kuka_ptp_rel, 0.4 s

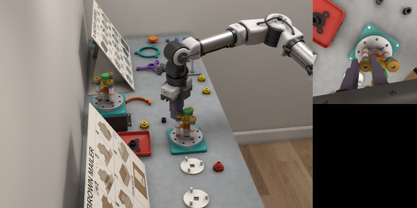R joints 76 105 -91 97 -75 87 67, 708 -233 924, 0 0 -100, -73 -69 0, 24. Torso joints 579. Base. Camera 900 930 1740, -9 -83 -55, -99 12 -3

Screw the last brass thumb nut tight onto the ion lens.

PTP_REL {A1 -0.31, A2 -2.36, A3 2.05, A4 -0.09, A5 -2.06, A6 2.36, A7 -34.01}
GRIP(38.7)
